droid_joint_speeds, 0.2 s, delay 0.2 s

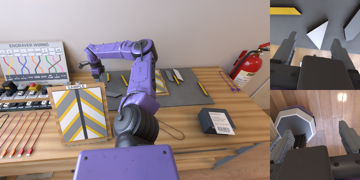R joints 169 -16 -18 130 40 -55 -19, 377 -312 146, 0 0 -100, 0 -100 0, 94. L joints 131 68 -109 80 97 -87 -125, -135 719 56, 0 0 -100, -4 -100 0, 72. Torso joints 634. Base. Head 86 45. Camera 56 82 593, 5 71 -71, 100 -7 0

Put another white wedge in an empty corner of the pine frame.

[0.00, 0.00, 0.00, 0.00, 0.00, 0.00, 0.00, 0.00, -0.01, 0.07, 0.12, -0.03, -0.05, 0.15, -0.06, 0.46, 0.000, 0.000, 0.000, 0.00, 0.00, 0.00]
